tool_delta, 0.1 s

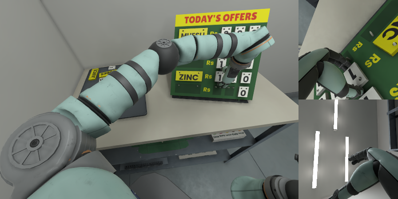R 222 168 12, -25 -89 39, 73 -44 -52, 81, tips 13 -10 103, 18 89 104, 3 90 105. L 297 376 434, 14 64 75, 14 -77 63, 46, tips 12 -8 105, 17 -66 105, 3 -66 106. Base. Head 39 42. Camera 483, -8 75 65, 99 10 0

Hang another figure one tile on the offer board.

R500500500500500500500t500500500i500500500m500500500 L500500500500500500503t500502500i500498500m500498500 B500500500
